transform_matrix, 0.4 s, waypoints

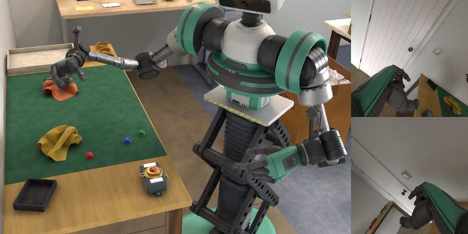R 532 -306 381, 28 96 -10, 96 -27 6, 35, tips 15 10 125, 15 77 126, 6 44 75, -10 40 67, -22 39 60. L 409 265 312, 11 -92 -38, -99 -13 3, 35, tips 15 -12 124, 16 -80 125, 6 -44 74, -10 -40 65, -22 -39 59. Base. Camera 1186 705 983, -64 -56 -53, -67 74 2
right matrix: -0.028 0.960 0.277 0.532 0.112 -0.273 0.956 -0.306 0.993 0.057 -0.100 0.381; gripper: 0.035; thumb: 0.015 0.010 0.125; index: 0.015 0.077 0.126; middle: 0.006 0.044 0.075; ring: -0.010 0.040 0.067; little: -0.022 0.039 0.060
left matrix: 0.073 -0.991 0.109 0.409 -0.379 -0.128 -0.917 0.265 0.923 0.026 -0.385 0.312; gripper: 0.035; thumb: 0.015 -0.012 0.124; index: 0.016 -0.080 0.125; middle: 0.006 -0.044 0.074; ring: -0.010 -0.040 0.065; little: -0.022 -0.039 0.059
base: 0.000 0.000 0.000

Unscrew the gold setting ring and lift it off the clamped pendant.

right matrix: -0.028 0.960 0.277 0.532 0.112 -0.272 0.956 -0.306 0.993 0.057 -0.100 0.381; gripper: 0.025; thumb: 0.015 0.015 0.125; index: 0.015 0.074 0.126; middle: 0.006 0.044 0.074; ring: -0.010 0.040 0.066; little: -0.021 0.039 0.059
left matrix: -0.299 -0.936 -0.186 0.404 -0.462 0.312 -0.830 0.208 0.835 -0.163 -0.525 0.281; gripper: 0.037; thumb: 0.015 -0.011 0.124; index: 0.015 -0.082 0.125; ring: -0.010 -0.040 0.066; little: -0.021 -0.039 0.060
